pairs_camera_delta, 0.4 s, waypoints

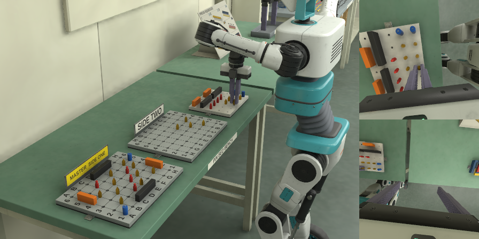R 443 -471 2371, 0 91 42, 50 -37 79, 128. L 247 -85 2148, 0 91 42, 89 19 -41, 10. Base. Camera 856, -1 -91 -42

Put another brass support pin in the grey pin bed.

R: position x=+0 y=+0 z=+0 | L: position x=-18 y=-28 z=-42 rotation rx=+0.1 ry=+0.0 rz=+0.0 grip=-10 | base forward=+0 left=+0 turn_left=+0.0
